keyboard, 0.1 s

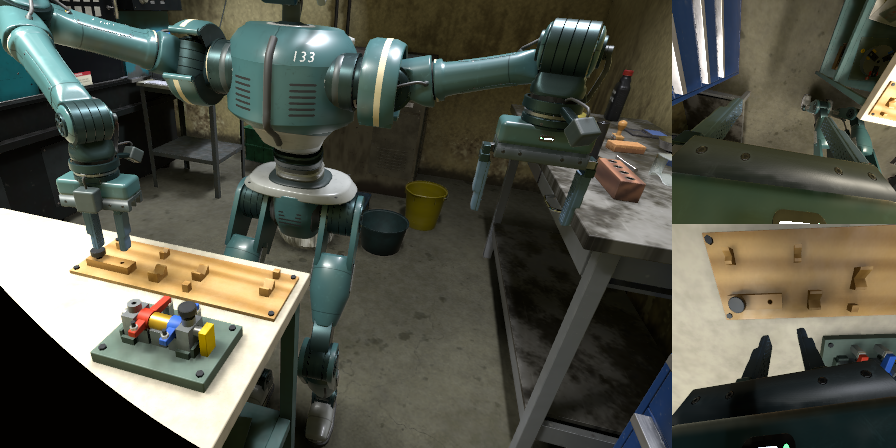R -361 393 618, 0 100 0, 100 0 -6, 36. L 277 237 526, 0 100 0, -97 0 26, 110. Base. Camera 488, 3 47 88, 100 -7 0

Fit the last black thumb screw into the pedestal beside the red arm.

R> a15 f4 w12 q9
